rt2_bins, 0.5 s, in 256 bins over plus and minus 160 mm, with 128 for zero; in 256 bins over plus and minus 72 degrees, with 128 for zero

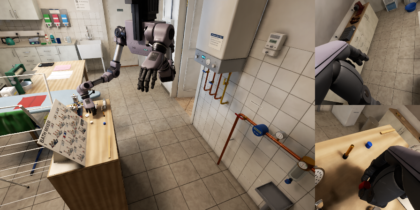R 505 -208 34, 0 0 -100, 35 94 0, 13, tips 15 32 124, 22 61 125, 5 60 125, -11 40 62, -27 38 56. L 592 425 530, 0 0 -100, -100 0 0, 96, tips 15 12 123, 26 -105 124, 5 -106 125, -16 -106 122, -40 -102 103. Base. Camera 1106 770 831, -72 -41 -57, -51 86 3

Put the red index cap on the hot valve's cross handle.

0 166 95 201 128 128 113 254 128 128 128 128 128 128 128 128 128 128 129 125 128 129 125 128 128 128 128 128 128 0 128 128 128 128 128 128 128 128 128 128 128 128 128 128 128 128 128 128
